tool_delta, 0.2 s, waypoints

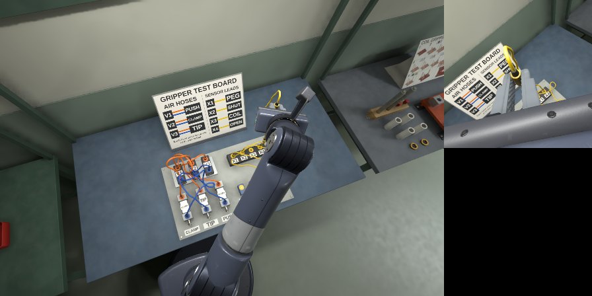R 161 497 326, 13 61 79, 99 1 -17, 12. Base. Camera 1086, 3 92 39, 100 -3 0

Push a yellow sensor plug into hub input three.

R500500500500500500488 B500500500
